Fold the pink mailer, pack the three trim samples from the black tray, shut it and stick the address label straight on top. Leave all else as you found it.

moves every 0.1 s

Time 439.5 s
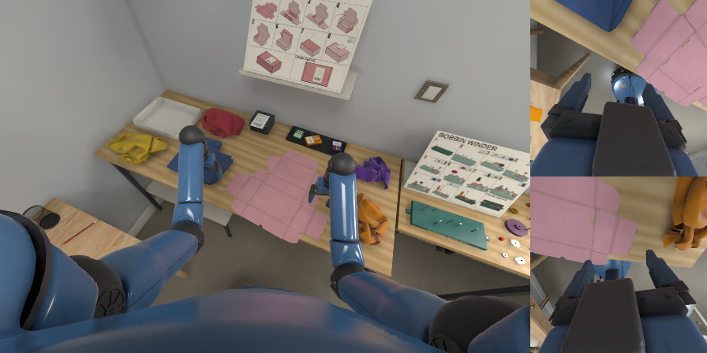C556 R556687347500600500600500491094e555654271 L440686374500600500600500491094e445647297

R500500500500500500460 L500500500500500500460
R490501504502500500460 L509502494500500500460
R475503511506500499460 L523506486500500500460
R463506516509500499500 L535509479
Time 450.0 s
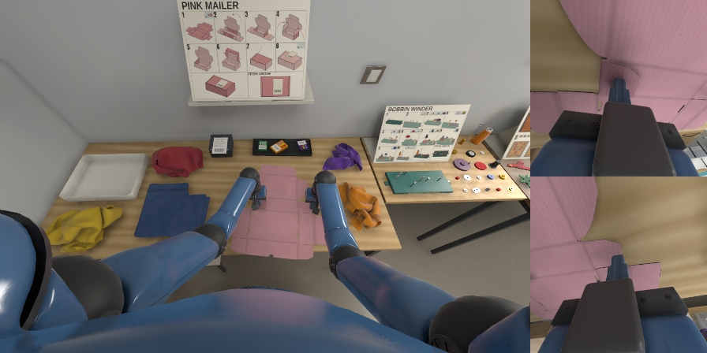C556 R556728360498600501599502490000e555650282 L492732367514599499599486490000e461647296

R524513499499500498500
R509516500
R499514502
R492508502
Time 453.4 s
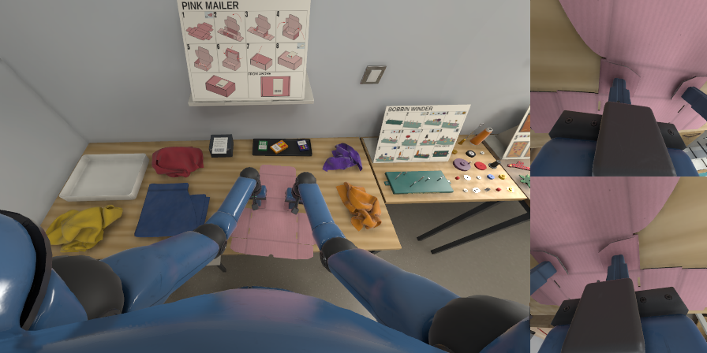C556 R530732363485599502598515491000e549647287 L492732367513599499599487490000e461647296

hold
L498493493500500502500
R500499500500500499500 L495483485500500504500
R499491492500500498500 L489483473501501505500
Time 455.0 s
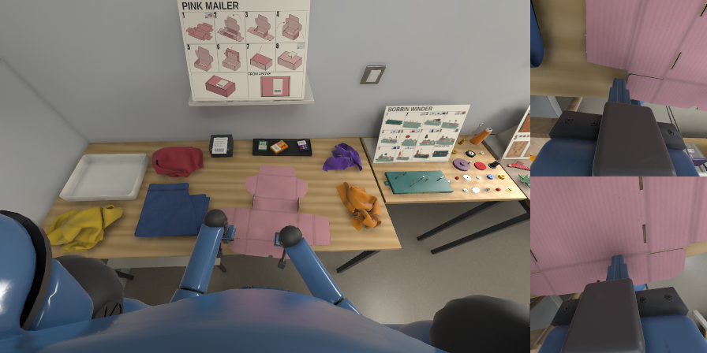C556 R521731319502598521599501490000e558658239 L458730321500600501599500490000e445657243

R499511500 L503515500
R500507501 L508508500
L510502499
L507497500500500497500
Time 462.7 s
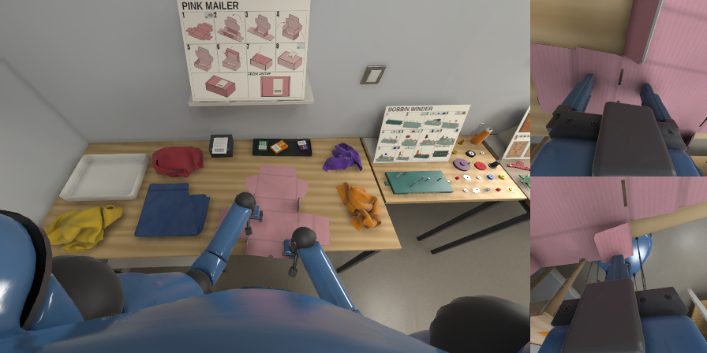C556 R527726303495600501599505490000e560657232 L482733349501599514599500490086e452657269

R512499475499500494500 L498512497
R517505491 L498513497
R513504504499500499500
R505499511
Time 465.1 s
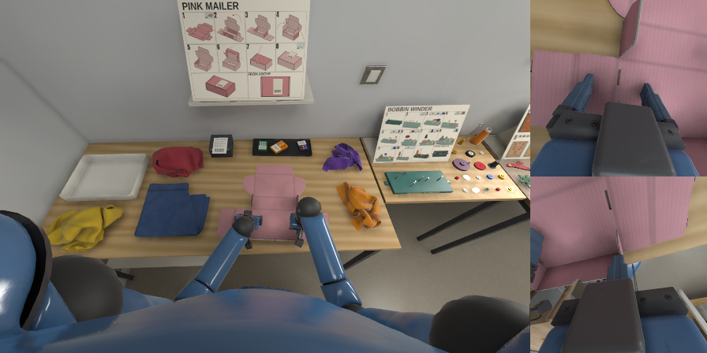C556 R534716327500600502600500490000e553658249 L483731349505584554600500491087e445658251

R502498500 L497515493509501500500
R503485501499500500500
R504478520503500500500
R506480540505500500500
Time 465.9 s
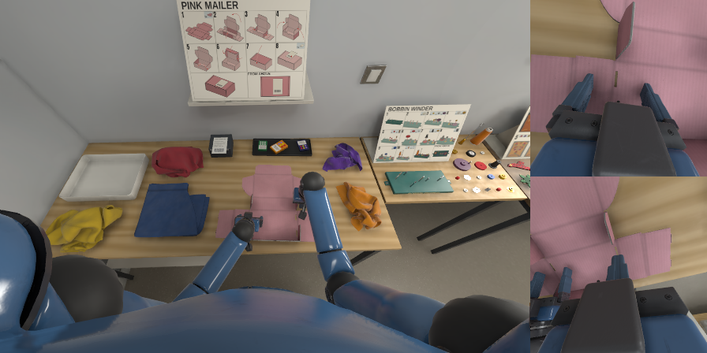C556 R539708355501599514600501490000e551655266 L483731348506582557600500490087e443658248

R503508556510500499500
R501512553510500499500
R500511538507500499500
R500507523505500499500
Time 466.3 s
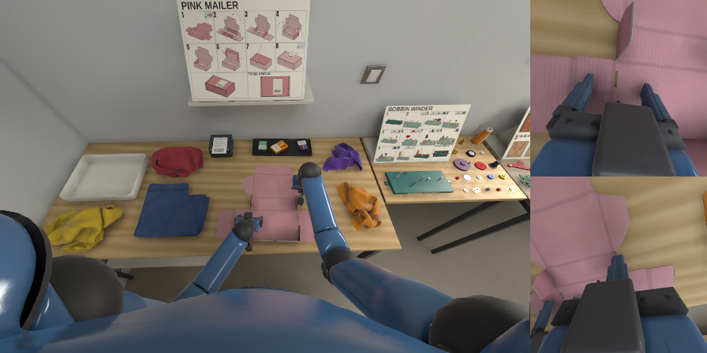C556 R540712374502597525600501490000e549651280 L483731348506582557600500490086e443658248

R500504512
R499502505
R499501502501500500500
hold
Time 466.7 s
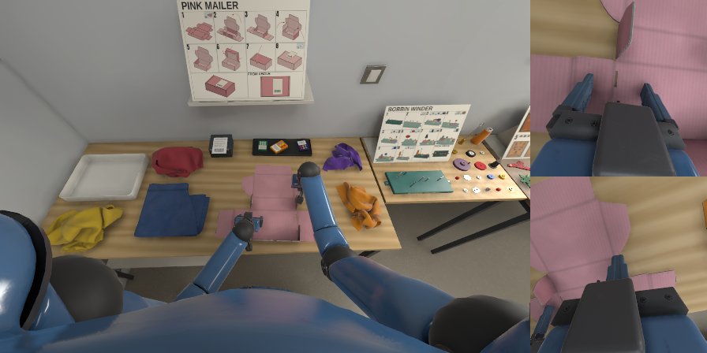C556 R540713377502596528600500490000e549650282 L483731348506582557600500490086e443658248

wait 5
R499500501
hold
hold
hold
R495516503500498500500 L495515496
R492531505500496500500 L497515497
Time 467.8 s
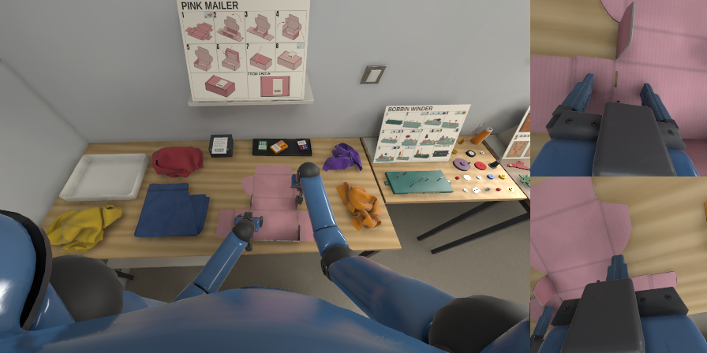C556 R539716377502596528600501491000e549650283 L483731348506582557600500490086e443658249

R491533506500496500500
R493527505500496500500 L497515498503500500500
R496515499
R498502492
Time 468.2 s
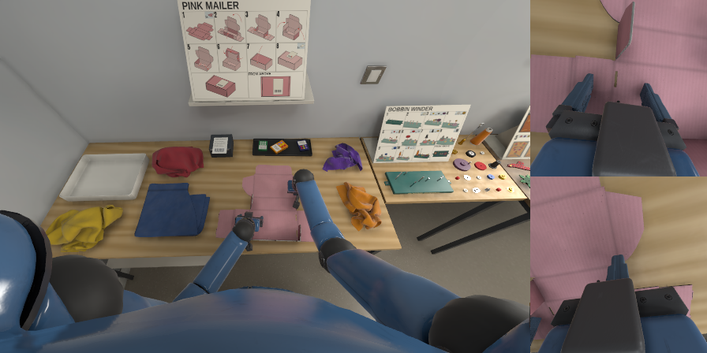C556 R536726379501596528600500497000e548648286 L484731348506582556600500490086e444658249

R499493488
R500488487501500500500 L496515497
R500486486
R499484486501500500500
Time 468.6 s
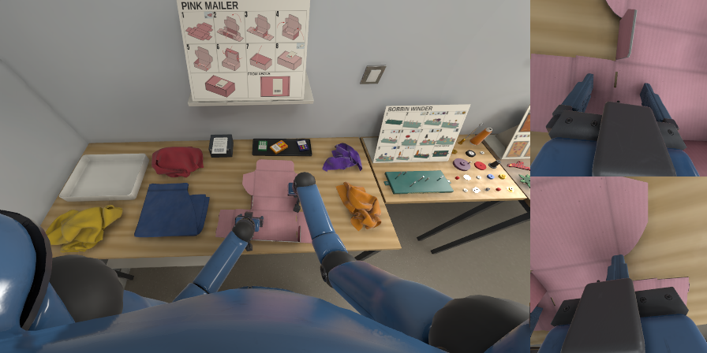C556 R536721373500595530600500497000e548652278 L484731348506582557599500489087e443658249

R499486484501500500500
R499489481
R498492480500500500500
R498497479501500500500
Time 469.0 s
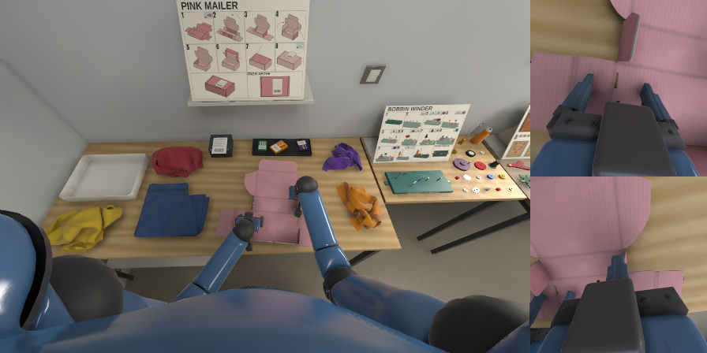C556 R535715366500595532600501497000e550655269 L484731348506582557599500489086e443658249

R499501478
R499505477499500500500
R499510478499501500500
R499514479
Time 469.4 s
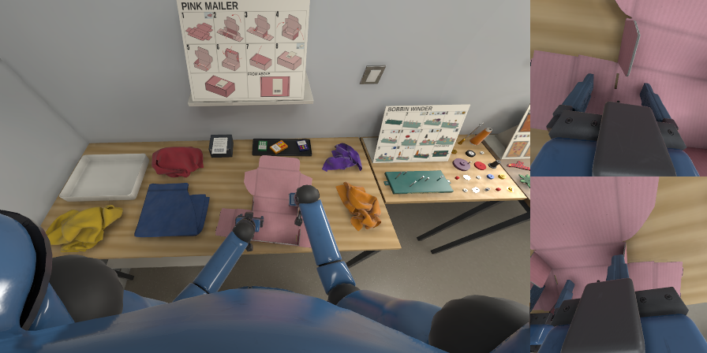C556 R535713359500593536600501497000e551657259 L484731348506582558599500489086e443658249

R500516481497500500500
R500518484
R500518489
R501519494
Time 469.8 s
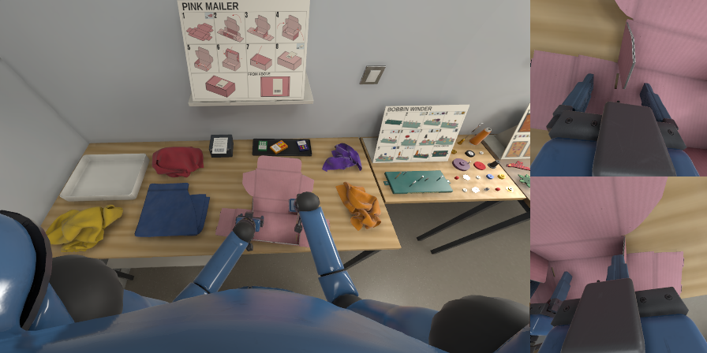C556 R535714353501593537600501496000e552658255 L484731349506581558599500489086e444658250

L493515497
hold
hold
hold
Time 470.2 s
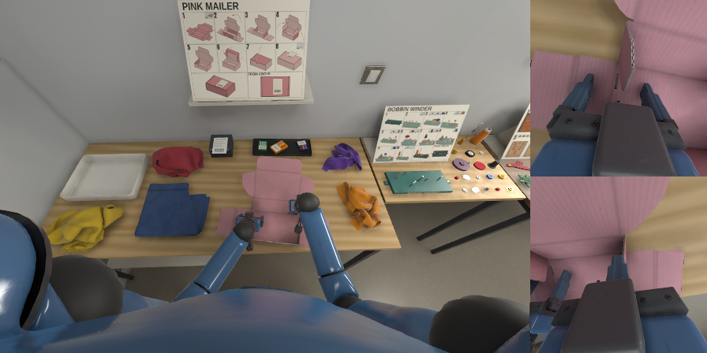C556 R535714352501593536600501496000e552658255 L484731350506581558599500490086e444658250

R502505501
R502494503
R504488516499502500500
R505485527498503500500
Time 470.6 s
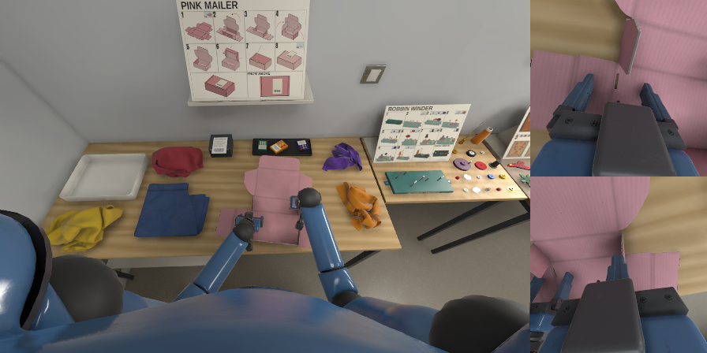C556 R536710355501594534600501495000e551657255 L484731348506582558599500490086e443658248

R506489534497504500500
R506494535497504500500
R505497529498503500500
R504498522498502500500
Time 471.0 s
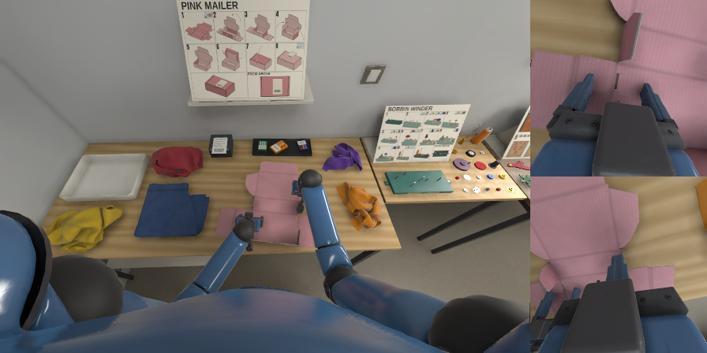C556 R539707367502595530599501490000e550654270 L484731348506582558599500490086e443658249

R502499513
R500500506500501500500
R499501502
hold
hold
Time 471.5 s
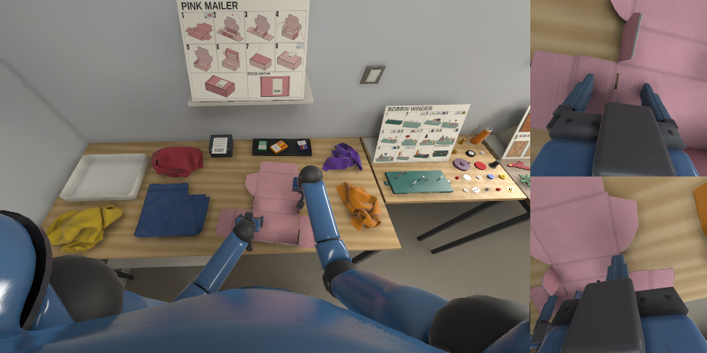C556 R539707370502595530599501489000e549653274 L484731348506582558599500490086e443658249

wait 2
R499501502
R498502503
hold
R499501502
hold
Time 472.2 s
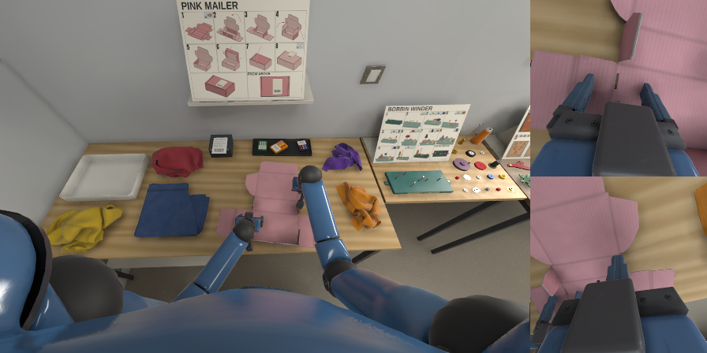C556 R539707370502595530599501489000e549653274 L484731348506582558599500490086e443658249

R499500499499500500500
R498500485496500500500
R496500470494500500500
R494500459492500501500
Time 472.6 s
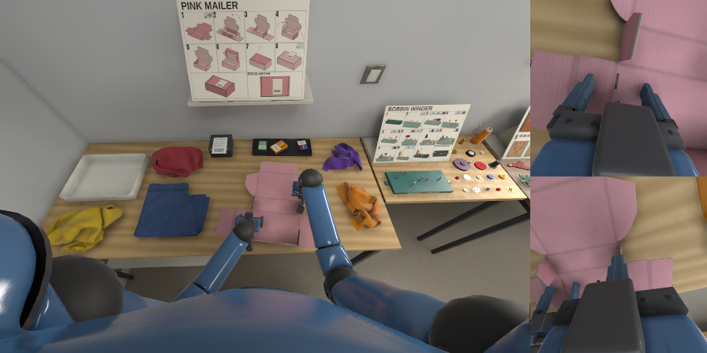C556 R538707361502597524599501489000e550654270 L484731348506582558599500490086e443658249

R494499454490500501500
R495500452490500501500
R495501451490500501500
R494503452491500501500
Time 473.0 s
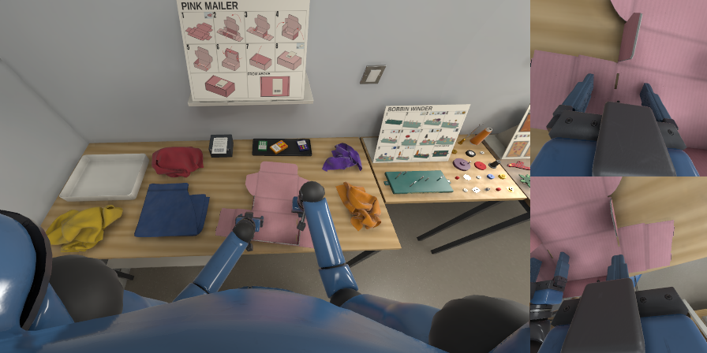C556 R536706339500599510599501488000e551657257 L484731349506581558599500490086e443658249

R494505452492500500500
R494508453493500500500
R494512457494500501500
R496518471496500501500
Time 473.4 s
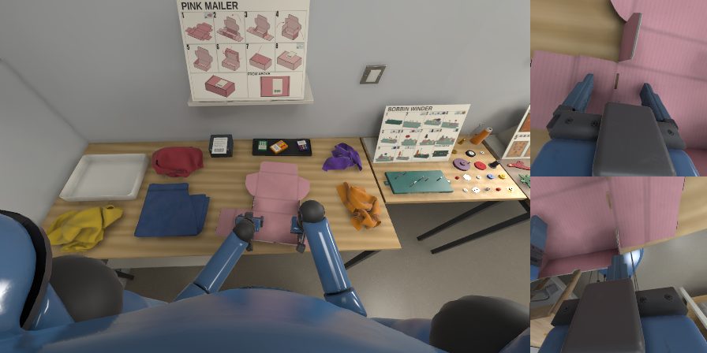C556 R534710319499600502599501488000e554658243 L484731349506581558599500490086e443658249

R498522488
R499518499
R499511504499500500500
R499507507
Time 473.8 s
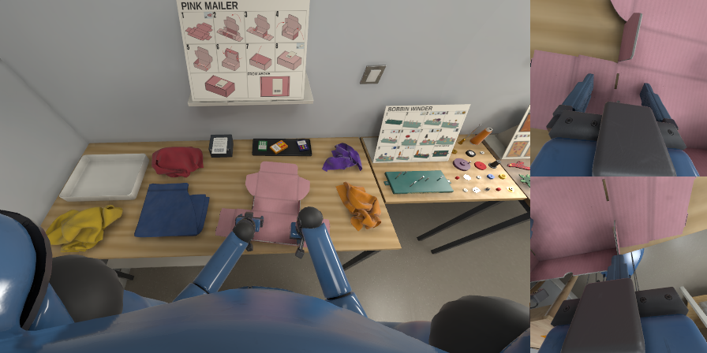C556 R534716318499600500599501488000e555658241 L484731349506582558600500490086e443658249

R500505509
R501506511
R501507511
R500508509
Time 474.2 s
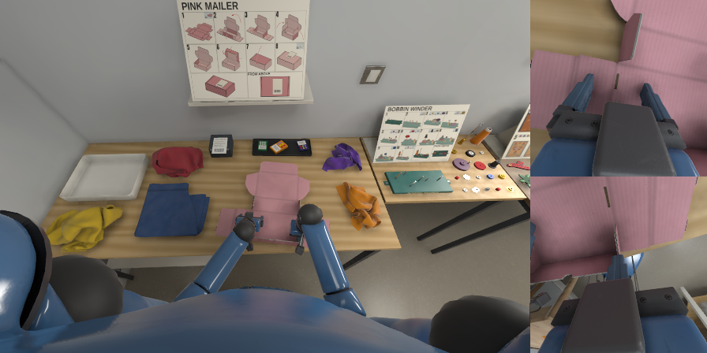C556 R534717321499600500599501488000e554658244 L484731349506581558600500491086e443658250

R500509507 L493514497
R500510505 L495510498
L496506499
L497501501
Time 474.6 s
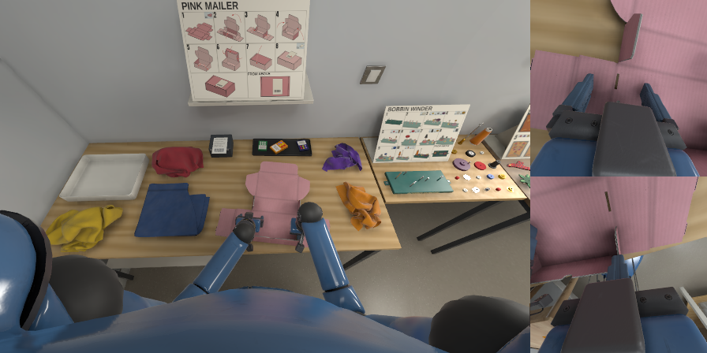C556 R534717322499600500599501488000e554658245 L484731349506581559600500490086e443658249

L498498501
R499509500 L497496498500501500500
L495496494500502500500
L495499495
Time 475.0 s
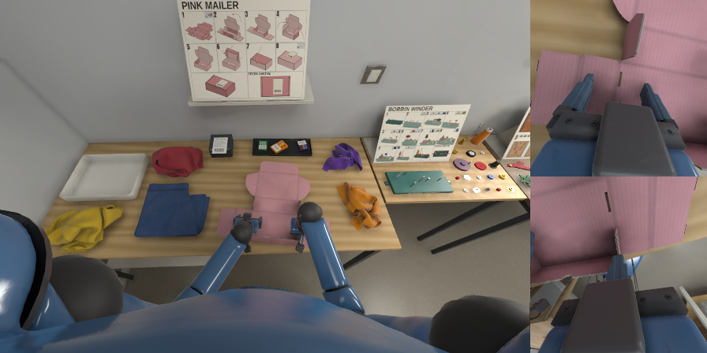C556 R535717322500600500599500488000e554658245 L482729347507581559599500488086e442657246

hold
hold
hold
L501503501
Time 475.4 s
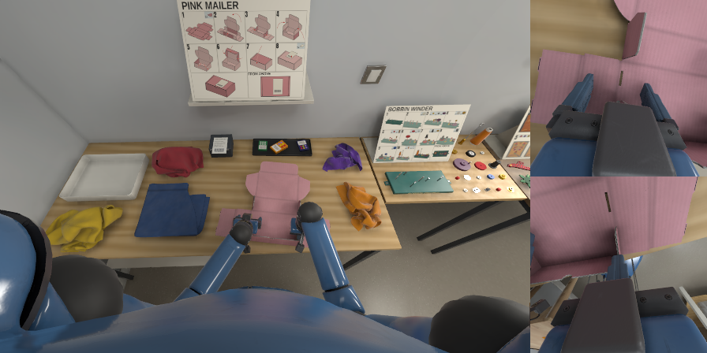C556 R535717322500600500599500488000e554658245 L482730346507581559599500488086e442657245

L501506501
L500508500
L499508499
L499510498
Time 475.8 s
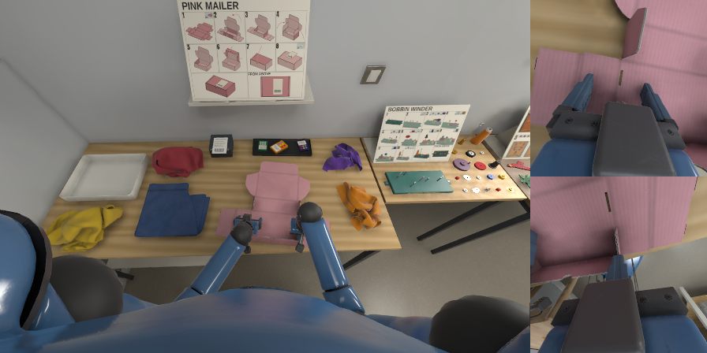C556 R535717322500600500599500488000e554658245 L482731347507580559599500488086e442657246

L498512497
L498514497
L498515497
R499505500 L498516497
R499500501
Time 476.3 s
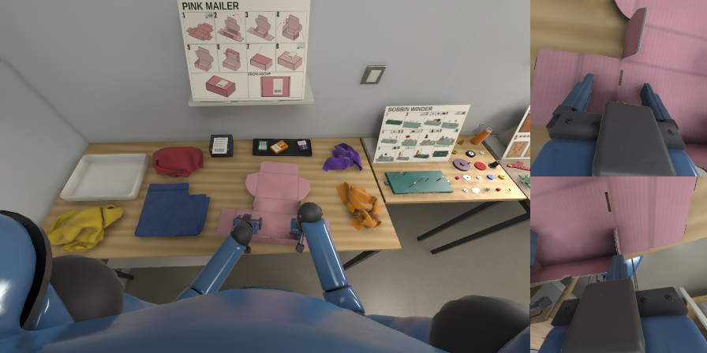C556 R535717322500600501599500488000e554658245 L482731347507580560599500488086e442657247

R499489505
R500479513
R503478529503500500500
R506484543505500499500
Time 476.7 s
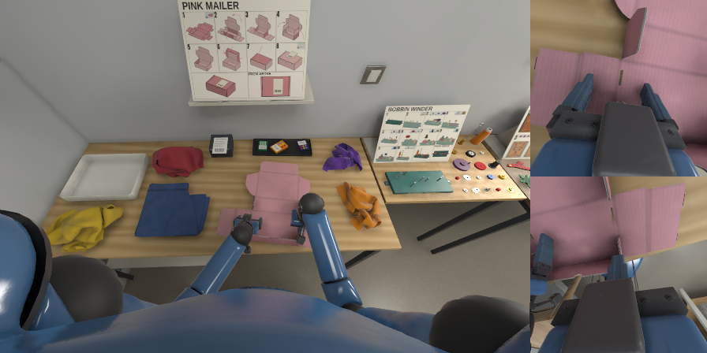C556 R536709330500600504599501488000e554658249 L483731347507580559599500488086e442657247

R508491552506500499500
R508496554507500499500
R507499554508500499500
R506501554509500499500
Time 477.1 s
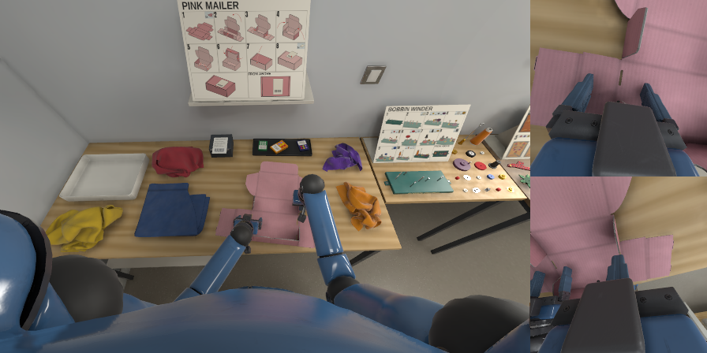C556 R538708350501599513599501489000e551656264 L482731347507580559599500488086e442657246

R505505554510500499500
R503509551510500499500
R502510538508500499500
R501507523506500499500
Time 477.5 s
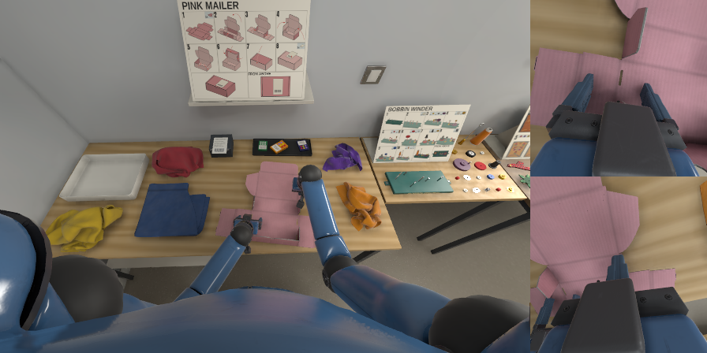C556 R540711371502596526599501489000e550652276 L482731347507580559599500488086e442657246

R500504511
R500503505
R500502503
hold
hold
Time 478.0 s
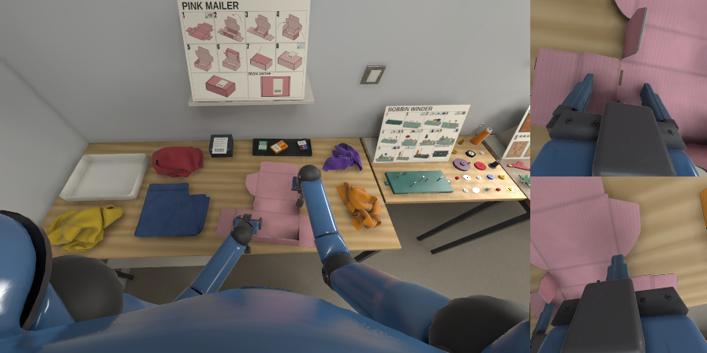C556 R540711373503596528599501489000e550652278 L482731347507580559599500488086e442657246

hold
hold
R501501502
R502501502
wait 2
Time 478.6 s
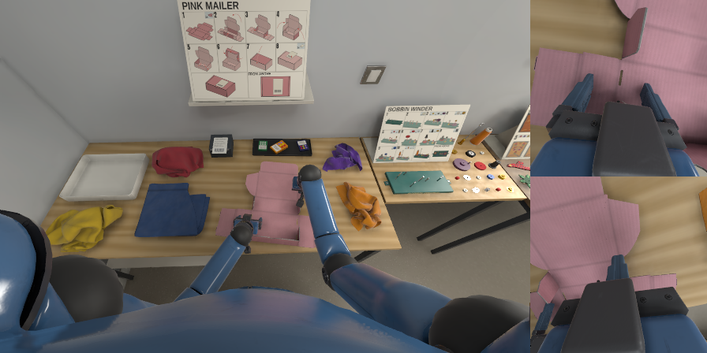C556 R540711373503596528599501489000e550652278 L482731347507580559599500488086e442657246

hold
R501515500 L497515497
R502529500 L497515498
R502530499
